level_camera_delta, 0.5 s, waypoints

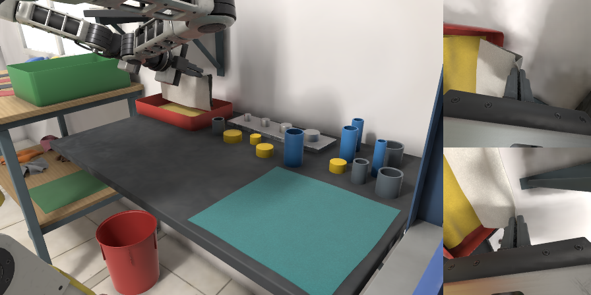R -76 186 943, 64 42 65, 30 -91 30, 3. L -210 185 1077, 61 50 62, 35 -87 35, 2. Base. Camera 335, -2 41 91, 100 4 0

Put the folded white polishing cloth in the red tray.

R532519533502500498503 L532518533500500500498 B500500500
